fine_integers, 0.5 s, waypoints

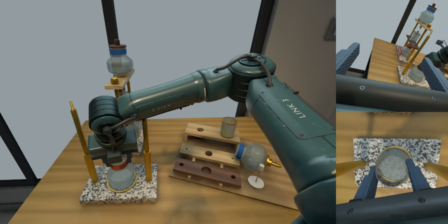R 492 -82 108, 36 -7 -93, -20 -98 0, 49. L 399 275 269, 84 -54 -7, -52 -84 16, 110. Base. Head -28 29. Camera 110 -43 463, 78 -41 -48, -47 -88 0
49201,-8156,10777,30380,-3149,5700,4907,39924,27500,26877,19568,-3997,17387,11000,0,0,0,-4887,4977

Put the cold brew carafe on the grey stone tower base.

49192,-8172,10579,30376,-3149,5705,6308,39912,27509,26890,19563,-3999,17393,11000,-5,-2,0,-4861,4979
